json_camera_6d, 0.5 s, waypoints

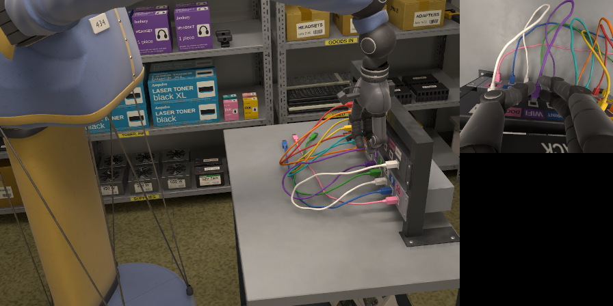R 332 -23 1294, 8 82 57, -21 -54 81, 5, tips 0 -13 175, 15 13 177, -15 16 178. Base. Camera 802, -7 -87 -49
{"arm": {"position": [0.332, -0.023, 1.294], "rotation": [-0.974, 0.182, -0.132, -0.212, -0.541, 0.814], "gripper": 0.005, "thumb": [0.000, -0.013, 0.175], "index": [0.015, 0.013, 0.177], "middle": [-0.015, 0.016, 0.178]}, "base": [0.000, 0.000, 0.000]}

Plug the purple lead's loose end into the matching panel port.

{"arm": {"position": [0.333, -0.021, 1.291], "rotation": [-0.959, 0.238, -0.156, -0.278, -0.666, 0.692], "gripper": 0.000, "thumb": [0.000, -0.003, 0.171], "index": [0.015, 0.006, 0.174], "middle": [-0.015, 0.005, 0.174]}, "base": [0.000, 0.000, 0.000]}
